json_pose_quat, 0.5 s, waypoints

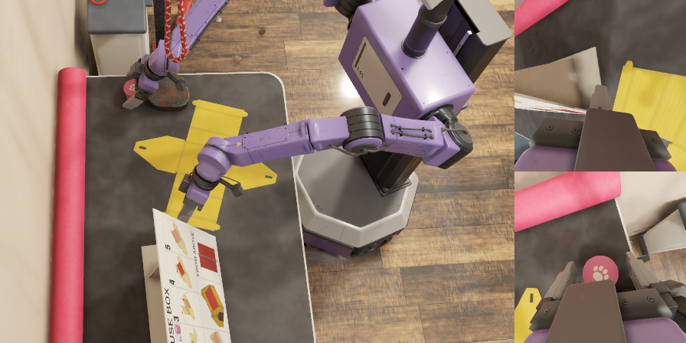R 709 -309 31, 48 -23 -85, -44 -90 -1, 92. L 725 116 87, 49 23 -84, -52 -69 -50, 0. Base. Camera 947 646 1654, -26 -33 -91, -90 42 10
{"right": {"position": [0.709, -0.309, 0.031], "rotation": [0.058, 0.936, -0.220, 0.269], "gripper": 0.092}, "left": {"position": [0.725, 0.116, 0.087], "rotation": [0.203, -0.898, 0.335, -0.199], "gripper": 0.000}, "base": [0.000, 0.000, 0.000]}

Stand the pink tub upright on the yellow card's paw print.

{"right": {"position": [0.709, -0.310, 0.023], "rotation": [0.058, 0.936, -0.220, 0.270], "gripper": 0.053}, "left": {"position": [0.724, 0.116, 0.087]}}
